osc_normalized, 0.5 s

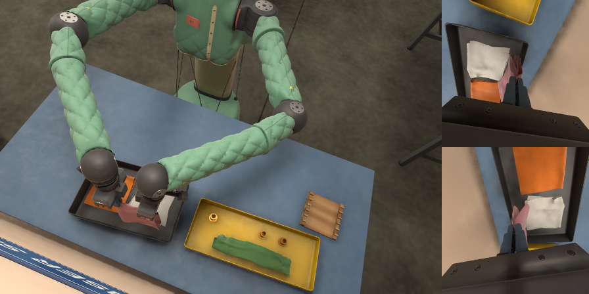R 1015 62 205, 17 8 -98, -98 -13 -18, 4. L 1003 174 205, 19 -7 -98, 98 11 18, 4. Base. Camera 1150 373 1089, -45 -8 -89, -35 93 9

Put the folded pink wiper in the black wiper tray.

[0.055, 0.005, -0.198, 0.000, 0.000, 0.000, 1.00, 0.058, 0.003, -0.197, 0.009, -0.011, -0.002, 1.00, 0.000, 0.000, 0.000]
